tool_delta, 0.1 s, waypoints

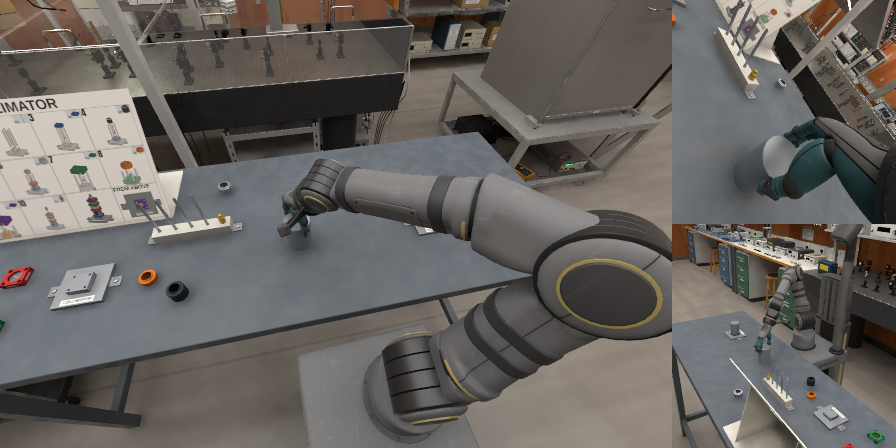R -84 469 382, 0 100 0, -55 0 83, 51, tips 14 9 105, 20 74 108, 4 71 105. Base. Camera 541, 0 78 63, 100 0 0

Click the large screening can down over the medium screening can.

R483493430500500511486t502538489i499489500m500474492 B500500500
